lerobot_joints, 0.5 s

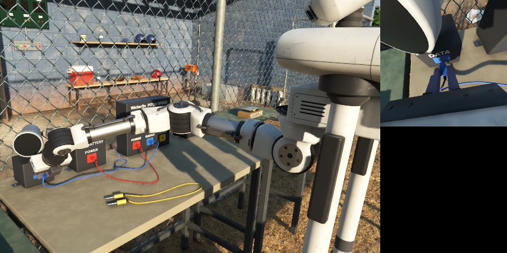R joints -5 96 -105 63 57 -66 80, 926 378 55, 71 0 -70, 0 -100 0, 17. Torso joints 560. Base. Camera -30 729 500, 64 -72 -28, -74 -67 4
{"j1.pos": -5.1, "j2.pos": 95.9, "j3.pos": -104.6, "j4.pos": 63.3, "j5.pos": 56.6, "j6.pos": -66.3, "j7.pos": 80.3, "grip.pos": 15, "t1.pos": 559.9, "forward.pos": 0.0, "left.pos": 0.0, "turn_left.pos": 0.0}

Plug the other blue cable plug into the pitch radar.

{"j1.pos": -5.6, "j2.pos": 95.7, "j3.pos": -104.3, "j4.pos": 61.7, "j5.pos": 57.3, "j6.pos": -66.2, "j7.pos": 78.8, "grip.pos": 0, "t1.pos": 559.9, "forward.pos": 0.0, "left.pos": 0.0, "turn_left.pos": 0.0}
